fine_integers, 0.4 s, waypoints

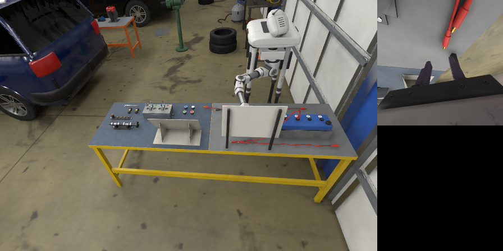R 873 -334 87, 25 -40 -88, 83 55 -2, 42. Base. Camera 2076 -403 1356, -70 -17 -69, -15 98 -10
87269,-33372,8661,12688,23767,-3383,4248,0,0,0

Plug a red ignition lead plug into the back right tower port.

89452,-31660,1517,13144,22303,-4313,4248,-2,-2,2
